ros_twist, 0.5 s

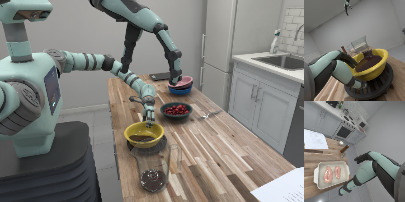R 337 -458 468, 0 0 -100, 67 -74 0, 81, tips 13 -10 103, 18 89 104, 3 90 105. L 423 50 65, -31 -52 -80, -23 86 -46, 48, tips 13 -1 104, 18 -62 105, 4 -62 105. Camera 271 -773 561, 20 89 -41, 97 -23 -4

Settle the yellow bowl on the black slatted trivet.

right_twist: {linear: {x: 0.000, y: 0.000, z: 0.000}, angular: {x: 0.00, y: 0.00, z: 0.00}}
right_gripper: {position: 0.081}
right_thumb: {thumb_x: 0.000, thumb_y: 0.000, thumb_z: 0.000}
right_index: {index_x: 0.000, index_y: 0.000, index_z: 0.000}
right_middle: {middle_x: 0.000, middle_y: 0.000, middle_z: 0.000}
left_twist: {linear: {x: 0.012, y: 0.015, z: 0.027}, angular: {x: 0.00, y: 0.00, z: 0.00}}
left_gripper: {position: 0.068}
left_thumb: {thumb_x: 0.000, thumb_y: 0.004, thumb_z: 0.000}
left_index: {index_x: 0.000, index_y: -0.036, index_z: 0.000}
left_middle: {middle_x: 0.000, middle_y: -0.034, middle_z: 0.000}
